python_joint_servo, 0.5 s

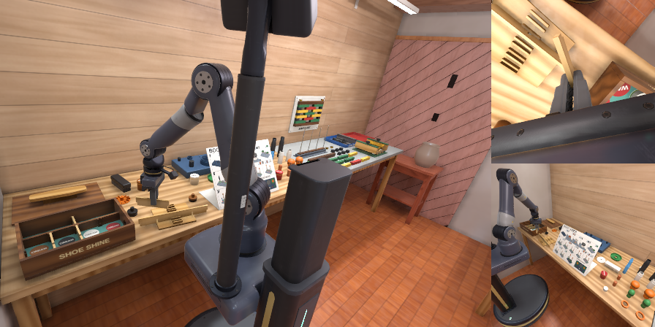R joints -29 31 104 0 45 -21, 393 185 131, 1 0 -100, -77 63 -1, 5. Torso joints 505. Base. Camera -441 472 688, 69 -61 -39, -61 -78 12
arm.servo_j([-0.509, 0.534, 1.812, -0.006, 0.789, -0.370])
arm.gripper.move(0.005)
torso.move(0.505)
base.move(0.000, 0.000, 0.000)

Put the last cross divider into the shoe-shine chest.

arm.servo_j([-0.655, 0.654, 1.615, 0.001, 0.869, 0.153])
arm.gripper.move(0.000)
